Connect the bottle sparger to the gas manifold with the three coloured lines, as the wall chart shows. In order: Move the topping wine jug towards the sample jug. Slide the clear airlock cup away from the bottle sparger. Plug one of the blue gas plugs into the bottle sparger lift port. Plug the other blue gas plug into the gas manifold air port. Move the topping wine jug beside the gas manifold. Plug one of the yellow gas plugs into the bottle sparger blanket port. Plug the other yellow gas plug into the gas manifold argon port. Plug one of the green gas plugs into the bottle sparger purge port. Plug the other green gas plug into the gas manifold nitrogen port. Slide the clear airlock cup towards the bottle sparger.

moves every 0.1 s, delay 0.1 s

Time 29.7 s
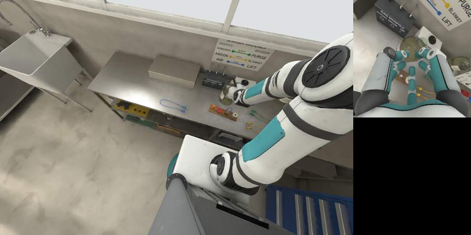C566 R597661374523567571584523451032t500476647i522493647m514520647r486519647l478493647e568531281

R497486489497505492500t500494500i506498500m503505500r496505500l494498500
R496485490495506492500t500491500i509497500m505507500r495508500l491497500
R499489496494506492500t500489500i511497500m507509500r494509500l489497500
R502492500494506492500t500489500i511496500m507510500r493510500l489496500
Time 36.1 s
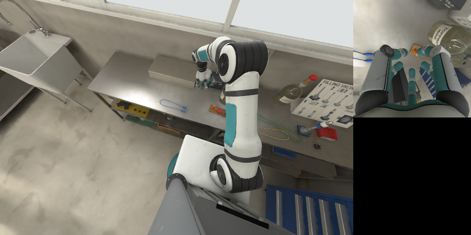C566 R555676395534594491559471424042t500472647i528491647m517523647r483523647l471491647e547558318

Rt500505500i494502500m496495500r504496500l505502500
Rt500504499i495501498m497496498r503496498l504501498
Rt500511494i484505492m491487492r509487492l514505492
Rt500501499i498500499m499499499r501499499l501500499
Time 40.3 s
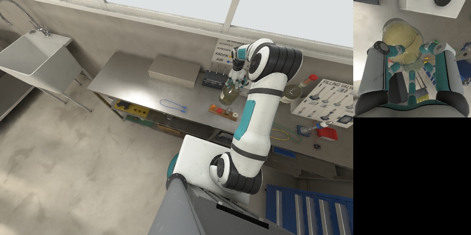C566 R611676395531593483538471412060t500462646i536488646m522531647r478530647l464489647e573563321

Rt500512500i489504500m493490500r507490500l511504500
Rt500507500i494502500m497495500r503496500l506502500
Rt500509495i487504493m492489493r507490494l514504493
Rt500519489i474508484m484477483r515479484l526507484
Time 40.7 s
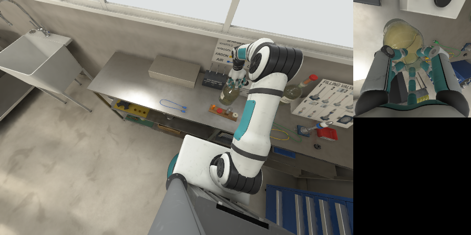C566 R610675396531594483538472412041t500471648i528491648m517524648r484522647l472492648e573563321

Rt500526484i466510476m479471475r520473477l533509477
Rt500522488i470509481m482475481r517477482l528507483
Rt500524487i468509479m481472478r518474479l530508481
Rt500523487
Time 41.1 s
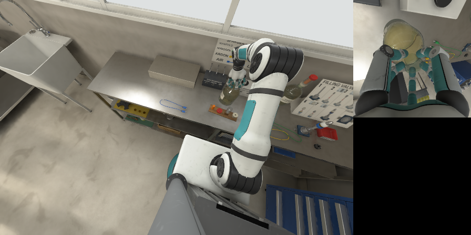C566 R610675396530594484538472412037t500472645i526492646m516522646r486521645l475492645e573563321

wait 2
R501498497
R501495497
R502490497
R503484497
R508477496m481473478l531510479
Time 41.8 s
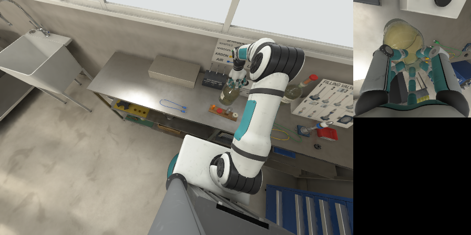C566 R611675395530594483539472412037t500472645i526492646m516521646r486520645l475492645e573562320

R514471495
R522474492
R528474491
R533480489
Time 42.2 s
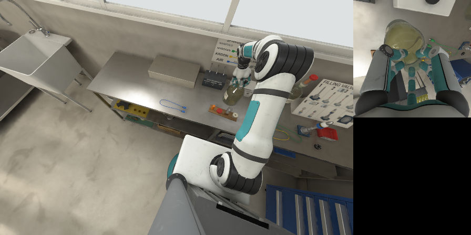C566 R616669392530594483538471412036t500471646i526491646m515521645r485519645l475491646e575559317

R536485488
R537492487
R537492487
R536492487
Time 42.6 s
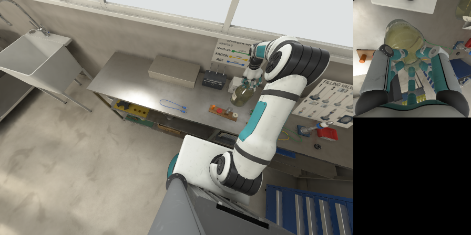C566 R631667388530594483538471412036t500471646i526491646m515521645r485519645l475491646e581558314

R536491487
R536491487
R536491489
R537491491
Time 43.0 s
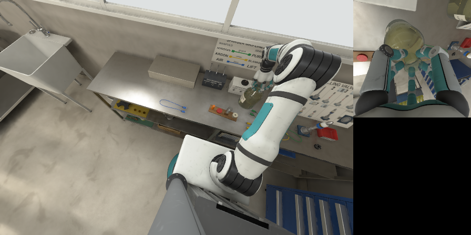C566 R647667383530594483538471412036t500471646i526491646m515521645r485519645l475491646e588560312

R537491493
R536491497
R535490500
R532490505
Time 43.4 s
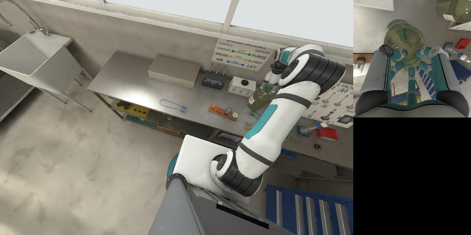C566 R664667380530594483538471412036t500471646i526491646m515520645r485519645l475491646e596565312

R530491508
R525493510
R519496510
R511499508
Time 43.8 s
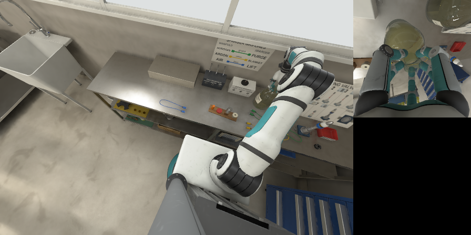C566 R677668383530594482538471412036t500471646i526491646m515520645r485519645l475491646e602576314

R505502504
R501503501
R498502500
R497500500
